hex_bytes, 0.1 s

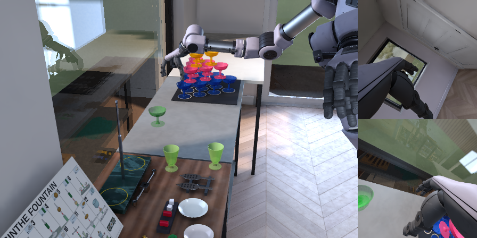R -34 582 1653, 0 100 0, -83 0 56, 89, tips 15 -5 124, 25 98 125, 5 99 125, -11 40 66, -27 38 59. L 282 286 593, -1 81 -58, 59 48 65, 96, tips 15 12 123, 26 -105 124, 5 -106 125, -16 -106 122, -40 -102 103. Base. Camera 762, -1 44 90, 100 1 0

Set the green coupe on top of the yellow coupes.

9187E288C7F87FD799148800800800800800800800800800800800800800800800800800800800800800000800800800800800800800800800800800800800800800800800800
